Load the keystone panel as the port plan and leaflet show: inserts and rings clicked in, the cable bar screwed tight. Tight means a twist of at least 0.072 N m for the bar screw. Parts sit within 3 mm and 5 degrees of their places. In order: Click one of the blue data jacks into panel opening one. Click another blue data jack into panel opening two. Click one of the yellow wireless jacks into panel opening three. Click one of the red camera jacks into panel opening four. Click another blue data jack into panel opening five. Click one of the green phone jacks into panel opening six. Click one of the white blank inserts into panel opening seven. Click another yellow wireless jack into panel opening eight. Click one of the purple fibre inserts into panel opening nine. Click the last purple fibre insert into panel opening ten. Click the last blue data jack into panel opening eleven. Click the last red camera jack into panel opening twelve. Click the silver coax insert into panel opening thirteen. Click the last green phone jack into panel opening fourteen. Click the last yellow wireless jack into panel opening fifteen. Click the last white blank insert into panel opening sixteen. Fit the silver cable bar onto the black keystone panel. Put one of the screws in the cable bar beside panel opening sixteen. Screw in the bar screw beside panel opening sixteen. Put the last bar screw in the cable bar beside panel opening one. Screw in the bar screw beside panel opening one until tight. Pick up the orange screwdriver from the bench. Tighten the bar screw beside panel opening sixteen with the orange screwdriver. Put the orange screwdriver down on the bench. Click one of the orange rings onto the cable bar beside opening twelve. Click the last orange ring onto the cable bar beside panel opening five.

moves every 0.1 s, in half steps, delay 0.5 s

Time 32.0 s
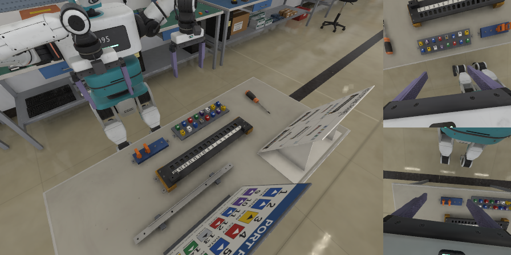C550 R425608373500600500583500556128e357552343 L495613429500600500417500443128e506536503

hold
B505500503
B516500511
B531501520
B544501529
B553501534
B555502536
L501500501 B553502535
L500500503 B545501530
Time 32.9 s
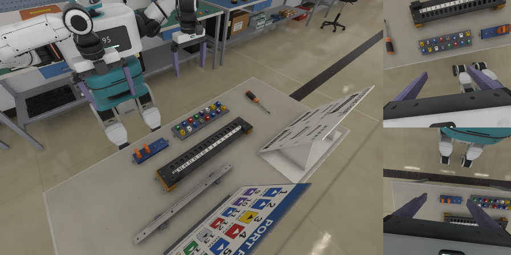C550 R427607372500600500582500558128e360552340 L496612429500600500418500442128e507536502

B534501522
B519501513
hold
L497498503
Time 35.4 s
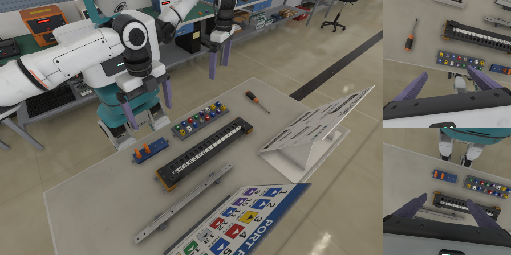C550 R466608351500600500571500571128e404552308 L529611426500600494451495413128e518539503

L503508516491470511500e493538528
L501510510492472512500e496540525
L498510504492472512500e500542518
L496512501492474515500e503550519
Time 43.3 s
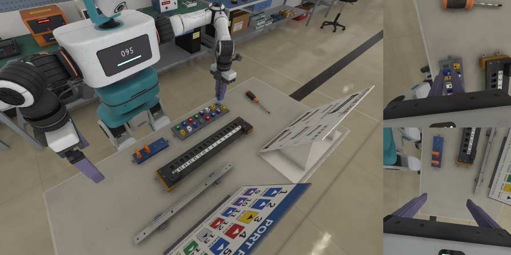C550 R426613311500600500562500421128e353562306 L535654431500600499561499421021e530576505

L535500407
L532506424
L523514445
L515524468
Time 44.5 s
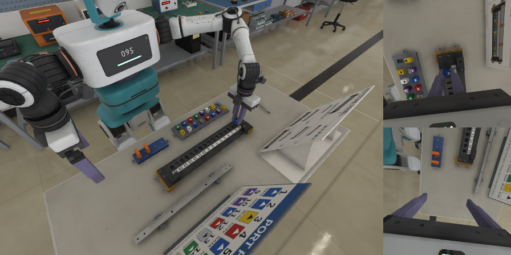C550 R426613311500600500562500421128e353562306 L552657389500600500561500421021e543570462

L500522500
L500526500
L500532500
hold
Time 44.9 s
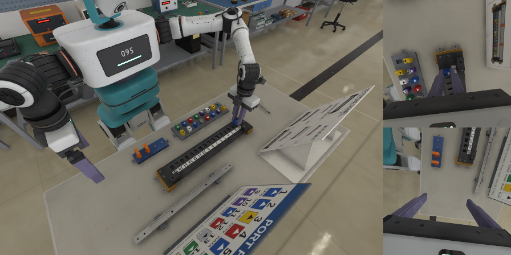C550 R426613311500600500562500421128e353562306 L552657389500600500561500421021e543571462

hold
L500510500
L500498500
L500496500
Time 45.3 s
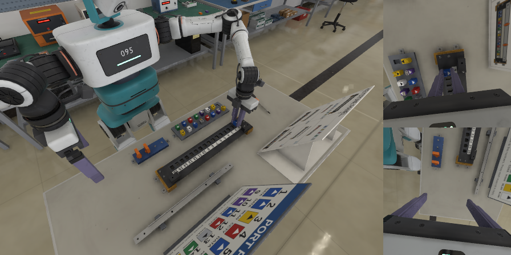C550 R426613311500600500562500421128e353562306 L552661390500600500562499421021e543572461

hold
hold
hold
L500496500500500500511
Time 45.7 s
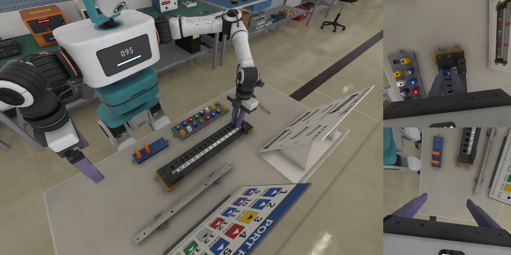C550 R426613311500600500562500421128e353563306 L552661390500600500562499421021e543572461

hold
hold
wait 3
L500498500
L499480501e499484501
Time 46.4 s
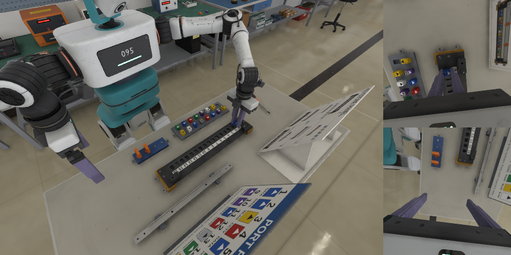C550 R426613311500600500562500421128e353562306 L552661390500600500562500421021e543572461

L497460503
L485454513
L467460529
L446476548
L428492561
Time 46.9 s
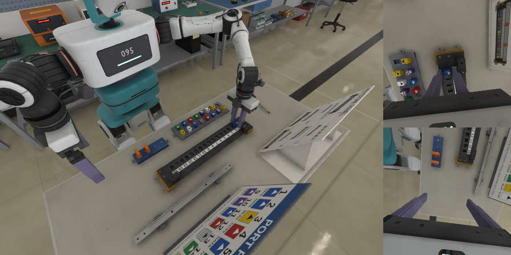C550 R426613311500600500562500421128e353562306 L552660390500600500562500421032e543572462

L421500567
L424504565
L440518553e491504538
L458534537
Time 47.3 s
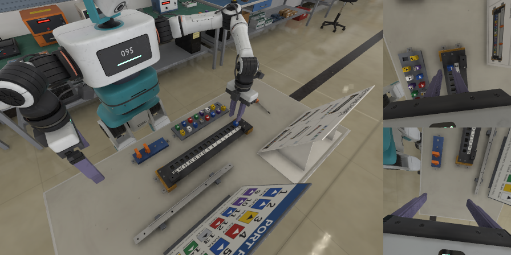C550 R426613311500600500562500421128e353562306 L549652392500600499562499421032e542568466

L479542519
L493542507
L499526501
hold
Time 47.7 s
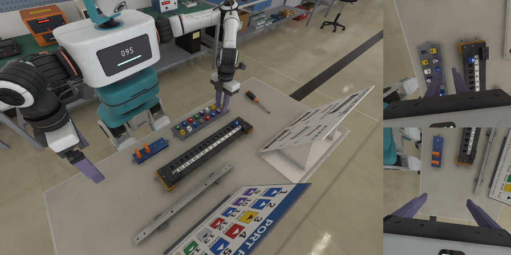C550 R426613311500600500562500421128e353562306 L534650405501600499562499421032e540569480

hold
L500518500
L500536500500502500500
L499538499
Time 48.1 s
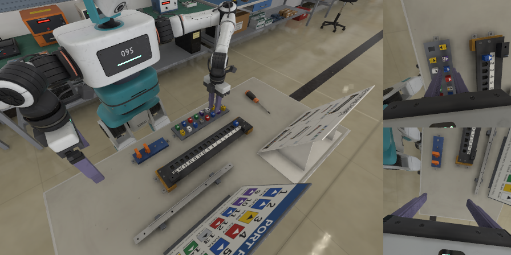C550 R426613311500600500562500421128e353562306 L526658412500600499562499421032e540571483

L500528500
L500516500
hold
hold
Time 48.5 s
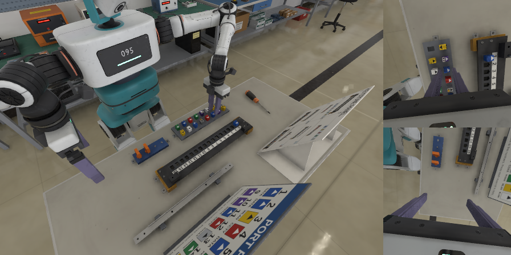C550 R426613311500600500562500421128e353562306 L526660411500600500562500421032e540572482

L500500500500500500468
hold
hold
hold
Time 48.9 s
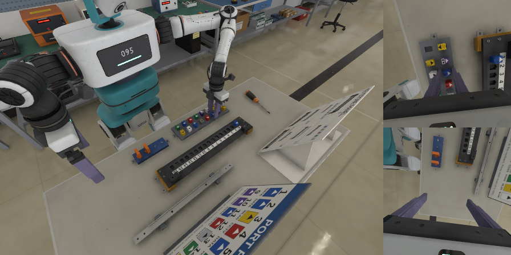C550 R426613311500600500562500421128e353562306 L526668411500600500561500421032e541574481

hold
hold
L500496500
L500484500
L500466500
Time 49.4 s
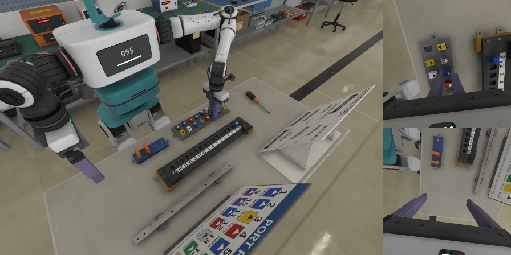C550 R426613311500600500562500421128e353562306 L526668411500600500561500421021e541574480

L500446500
L503434497
L512442484e499474496
L525460468e503472470
L541480447e509482452
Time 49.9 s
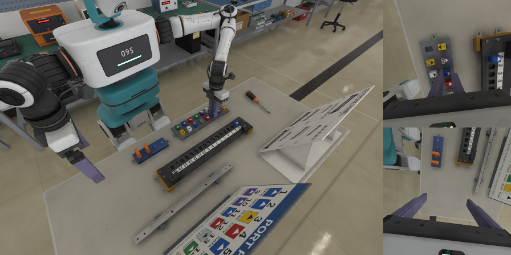C550 R426613311500600500562500421128e353562306 L526665411500600500561500421021e541574481

L557494431
L563500423
L561502424
L551508437
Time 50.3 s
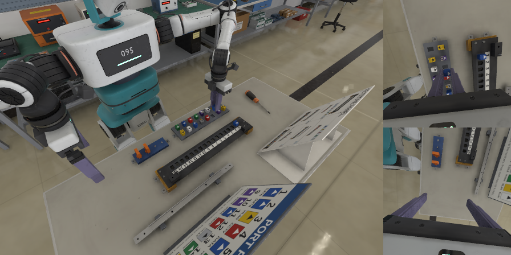C550 R426613311500600500562500421128e353562306 L528653409500600499561499421021e540569483

L537514454
L521524476
L508530491
L501522499
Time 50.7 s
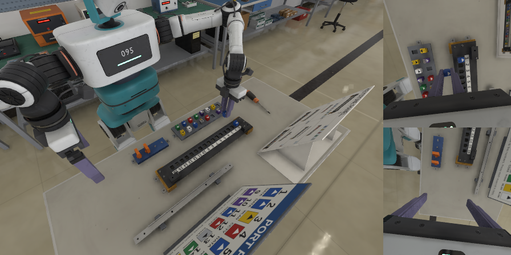C550 R426613311500600500562500421128e353562306 L538651396499600501561501421021e542567469

hold
hold
hold
L501510501
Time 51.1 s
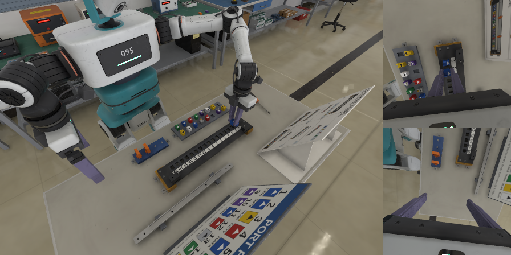C550 R426613311500600500562500421128e353562306 L547654386500600500561500421021e542569459

L500520503
L499524501500498500500
L500522500e499500490
L500526500e499500490
L500530500e501508492
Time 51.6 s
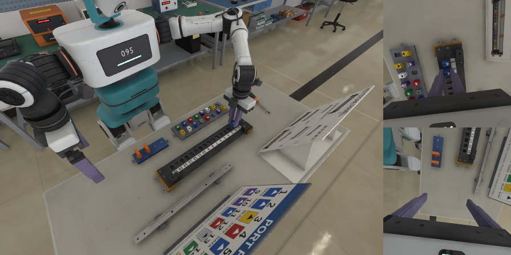C550 R426613311500600500562500421128e353562306 L547657386500600500561500421021e542570458

Le502514496
hold
L499508501
L499496501
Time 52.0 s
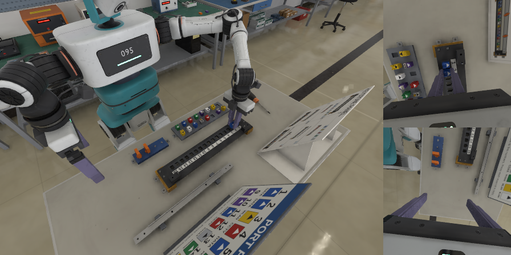C550 R426613311500600500562500421128e353563306 L547660386500600499562499421021e543571458

L500494500
L500494500
hold
hold
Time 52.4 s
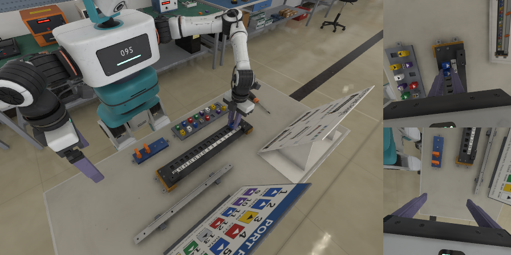C550 R426613311500600500562500421128e353562306 L547661386500600500562500421021e543571457

L500500500
hold
hold
hold
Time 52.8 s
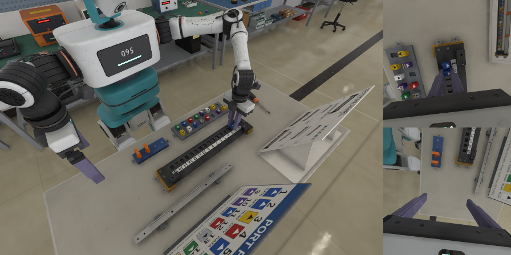C550 R426613311500600500562500421128e353562306 L547661386500600500562500421021e543571458

L500500500500500500511
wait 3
L499498501
L499482501
L500462503
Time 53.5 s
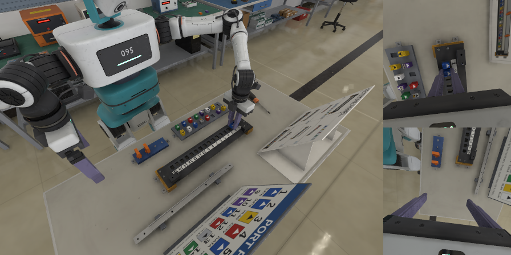C550 R426613311500600500562500421128e353562306 L547661386500600500562500421021e543571458

L498454513
L495456528
L494470553
L491488577
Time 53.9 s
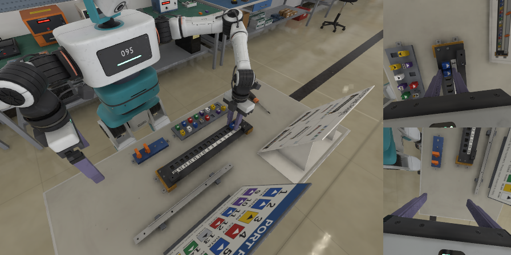C550 R426613311500600500562500421128e353562306 L547661386500600500562500421032e543571458

L489498593
L487500597
L487502594
L489504590503500500500
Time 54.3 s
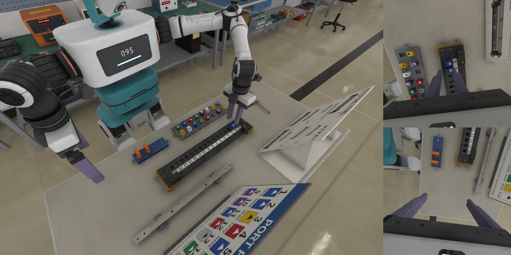C550 R426613311500600500562500421128e353562306 L546653388500600499562499421032e542568463

L493518570
L493534546
L497542524
L499540508
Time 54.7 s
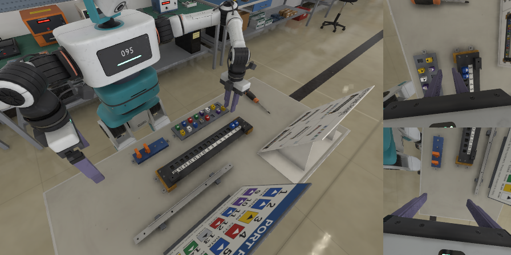C550 R426613311500600500562500421128e353562306 L544650405500600499562499421032e540569482

L501526501
Le502494496
hold
hold
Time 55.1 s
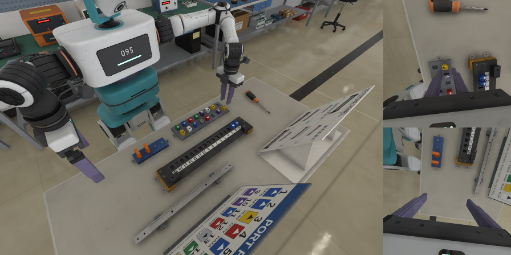C550 R426613311500600500562500421128e353562306 L542653422501600499562499421032e534574497

L497518500
L494536500500502500500
L497536500
L500528500500500500468
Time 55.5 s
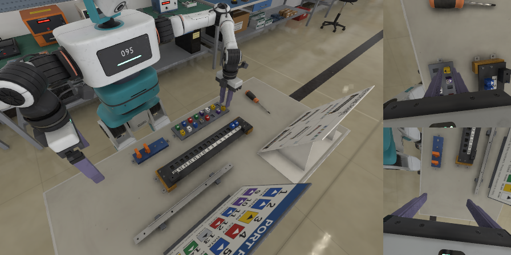C550 R426613311500600500562500421128e353562306 L542660424500600500562500421032e535575497

L500516500
hold
hold
hold
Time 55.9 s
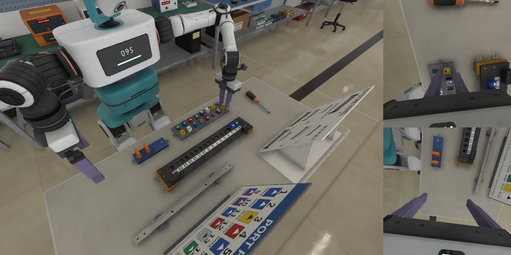C550 R426613311500600500562500421128e353562306 L541664424500600500561500421032e535575496

hold
L500498500
L500482500
L500464500
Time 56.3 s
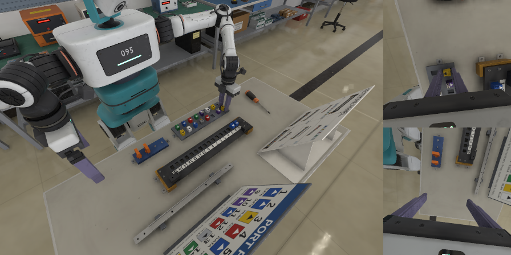C550 R426613311500600500562500421128e353562306 L541668424500600500561500421022e536576495

L499442499500498500500
L499430496500492500500
L499442487500472500500
L502466475501446501500e510480478
L502486463501424501500e517478459
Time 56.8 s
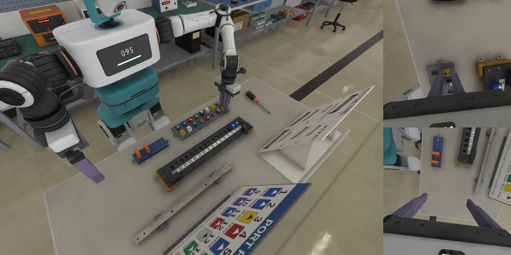C550 R426613311500600500562500421128e353562306 L541666424500600500561500421021e535576496

L501496456500410500500e517484456
L500500455499404499500e515490457
L500500455499402499500e514492456
L500500455499402499500e511486455
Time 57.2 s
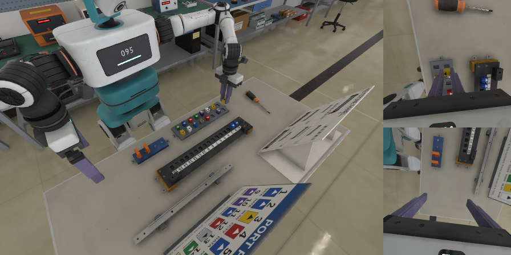C550 R426613311500600500562500421128e353562306 L541653423501600500569499428021e534574497

L500500455499402499500
L501500453499402499500
L501500453497402500500
L500500455497402500500e506490455
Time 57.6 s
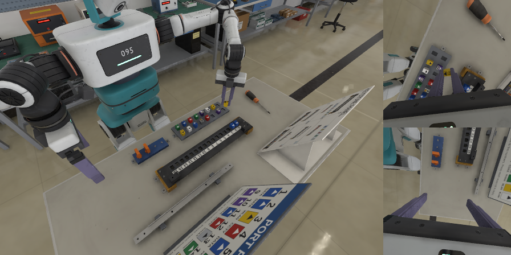C550 R426613311500600500562500421128e353562306 L541651414500600501599500484021e538570488

L500500455500402500500e504486451
L501500453500402500500
L500500455500402500500
L501498456499402499500
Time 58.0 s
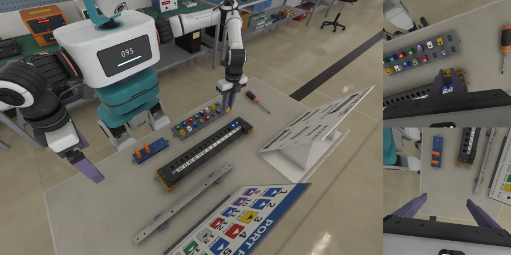C550 R426613311500600500562500421128e353563306 L542651404501600501583499556021e541568477

L501500456499404499500
L501506462500416500500e496492456
L500512470500434500500
L500522482500460500500
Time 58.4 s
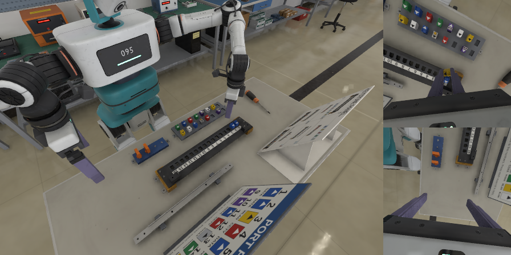C550 R426613311500600500562500421128e353562306 L542651394500600501523499597021e542566466

L500532494500484500500
L500524500
hold
hold
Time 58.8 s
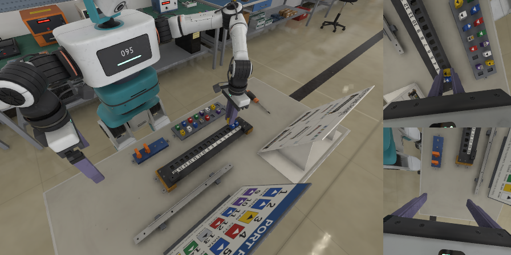C550 R426613311500600500562500421128e353562306 L542652385500600501454499589021e542565456

hold
L501508499500498500500
L500518497
L499522499
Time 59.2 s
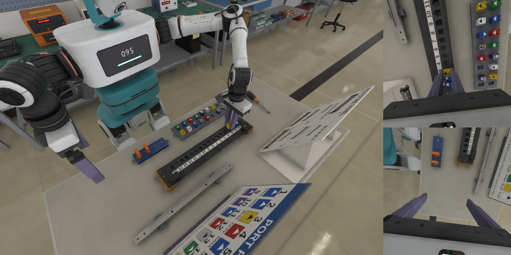C550 R426613311500600500562500421128e353563306 L542657382500600501439499579021e542566453

L500522500
L501526501
L501530501
L501528501
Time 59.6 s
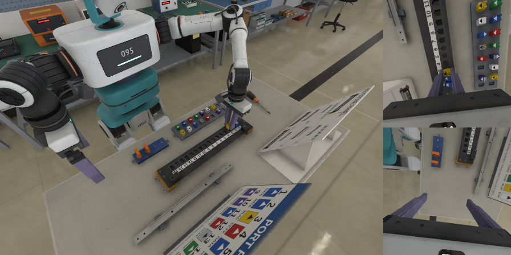C550 R426613311500600500562500421128e353563306 L542657382500600501439500579021e542567453

L501520501
L501508501
L501496501
L501494501
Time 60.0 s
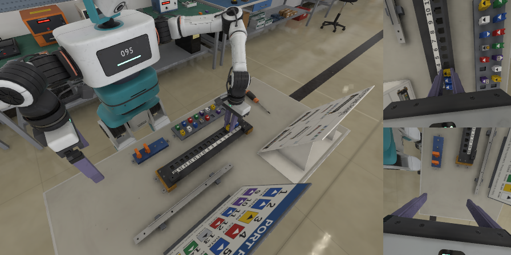C550 R426613311500600500562500421128e353562306 L542660382500600500438500579021e542568452

hold
L500494500
hold
L500500500500500500500
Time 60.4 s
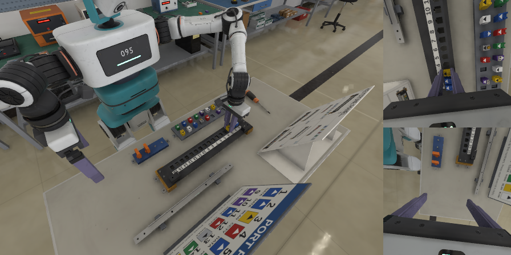C550 R426614311500600500562500421128e353563306 L542661382500600500438500579021e542569452

hold
hold
hold
L500500500500500500511
hold
